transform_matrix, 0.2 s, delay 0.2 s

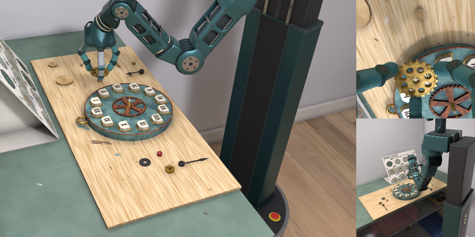R 434 -274 103, 1 -1 -100, -44 90 -1, 52, tips 0 -34 152, 30 17 152, -30 17 152. Base. Camera 1219 749 889, -61 -53 -60, -70 71 9
matrix: -0.899 -0.438 0.012 0.434 -0.438 0.899 -0.010 -0.274 -0.006 -0.015 -1.000 0.103; gripper: 0.052; thumb: 0.000 -0.034 0.152; index: 0.030 0.017 0.152; middle: -0.030 0.017 0.152
base: 0.000 0.000 0.000

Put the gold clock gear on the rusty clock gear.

matrix: -0.798 -0.602 0.003 0.427 -0.602 0.798 0.001 -0.165 -0.003 -0.001 -1.000 0.106; gripper: 0.038; thumb: 0.000 -0.026 0.149; index: 0.020 0.011 0.149; middle: -0.020 0.012 0.148
